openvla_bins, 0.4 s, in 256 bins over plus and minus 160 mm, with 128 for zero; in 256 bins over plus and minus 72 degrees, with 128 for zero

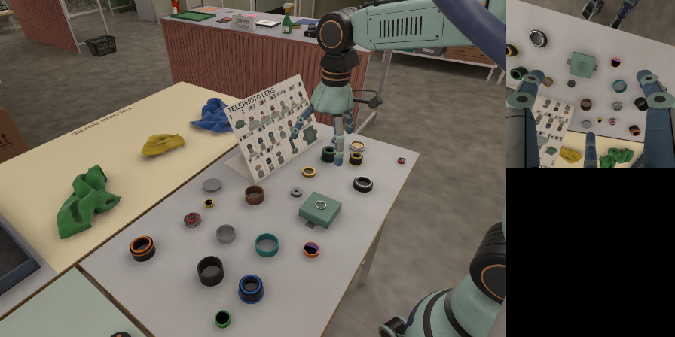R 179 -68 742, 4 78 62, -80 40 -45, 142, tips 0 -82 147, 71 41 147, -71 41 147. Base. Camera 701, -4 -79 -62

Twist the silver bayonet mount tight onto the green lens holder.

128 128 128 128 128 128 255 128 128 128 128 128 128 128 128 128 179 162 148
